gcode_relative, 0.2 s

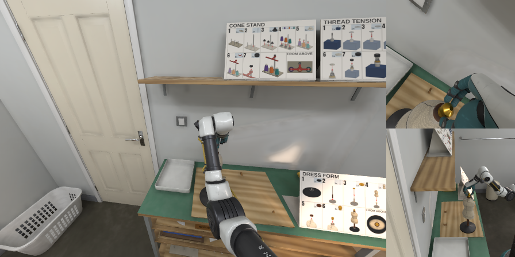R 613 -229 397, 0 0 -100, 94 -35 0, 25, tips 15 27 124, 24 67 125, 6 67 125, -10 40 61, -21 39 55. Base. Camera 83 -18 789, 88 -15 -44, -17 -99 0

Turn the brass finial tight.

G91 G1 X0.8 Y0.1 Z0.1 A-0.1 B0.3 C23.9 S25.6
M100 (ring) 0.1 -1.0 1.7
M100 (little) -0.4 1.0 0.6
